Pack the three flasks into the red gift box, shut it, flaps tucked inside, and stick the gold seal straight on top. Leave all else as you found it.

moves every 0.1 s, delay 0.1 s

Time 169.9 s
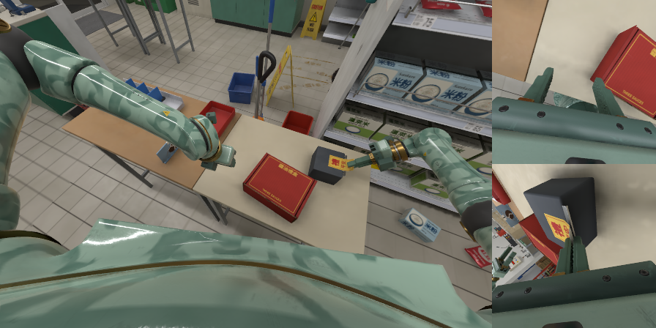C559 R596638327426568501565571475002e614577261 L480618318511595530595499469064e410532313

R497490501
R495484502
R495480502
R494477503
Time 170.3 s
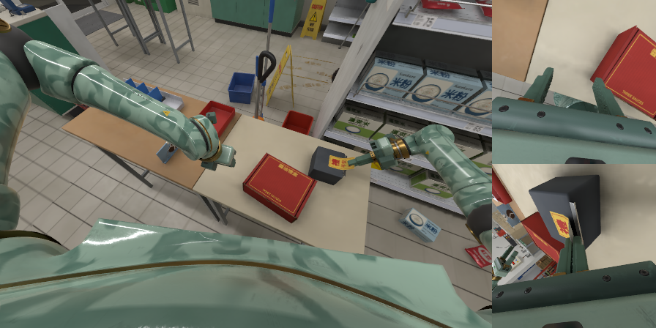C559 R595633327427568501566571474000e616576259 L480618318511595530595499469064e410532313

R494474503
R494470502
R494466502
R495473501
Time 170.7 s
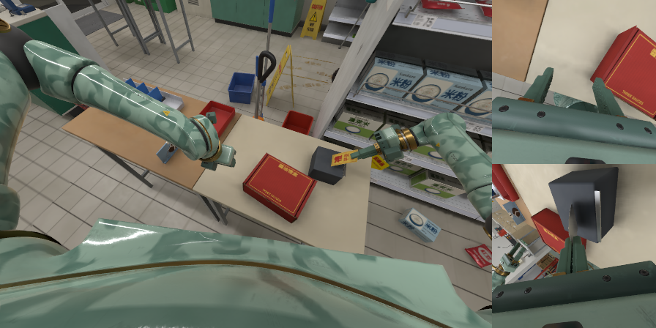C559 R592622328427568501566571474000e620572257 L480618318511595530595499469064e410532313

R498487500
R499497500
hold
hold
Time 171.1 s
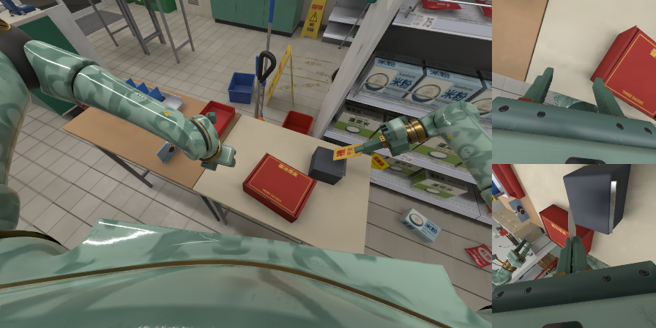C559 R591616328427568501566571474000e621571257 L480618318511595530595499469064e410532313

B499502497
B497509487
B495519473
B493529460
